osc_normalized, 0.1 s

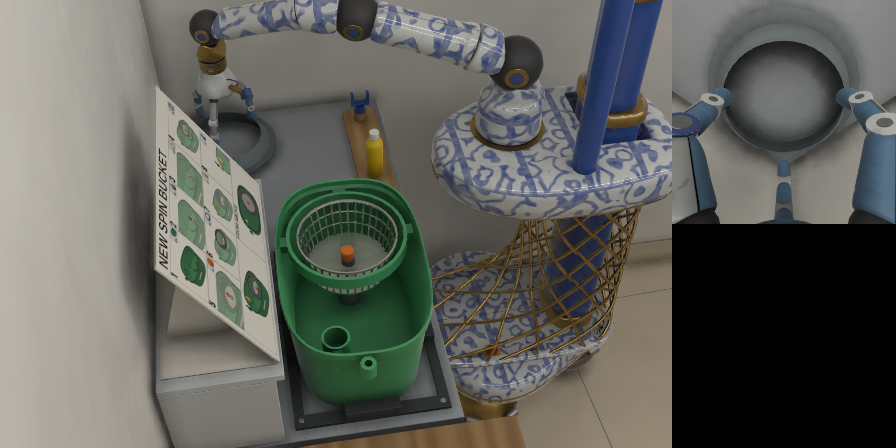R 677 -185 86, 0 0 -100, 96 27 0, 122, tips 0 -69 147, 60 35 147, -60 35 147. Base. Camera 592 1432 1386, -7 -69 -72, -99 14 -4

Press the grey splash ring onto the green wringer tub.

[0.000, 0.000, 0.000, 0.000, 0.000, 0.000, -0.72, 0.000, 0.000, 0.000, 0.000, 0.000, 0.000, 0.000, 0.000, 0.000, 0.000, 0.000, 0.000]
